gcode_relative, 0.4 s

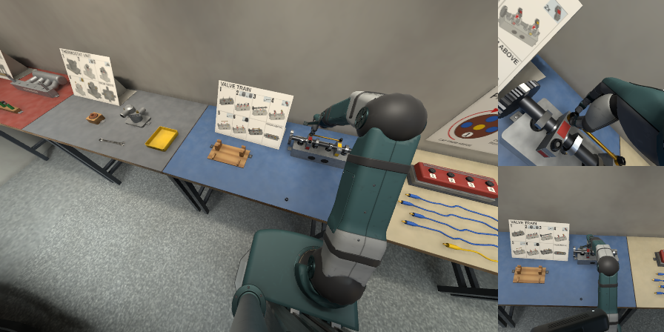R 700 32 146, 4 0 -100, 100 2 4, 3, tips 15 33 125, 16 58 125, 6 44 69. Base. Camera 7 191 780, 52 14 -84, 26 -97 0

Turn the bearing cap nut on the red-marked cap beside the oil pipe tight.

G91 G1 X0.0 Y0.0 Z0.0 A0.0 B0.0 C0.0 S5.4
M100 (thumb) -11.0 1.1 0.0
M100 (index) 9.3 -1.1 0.0
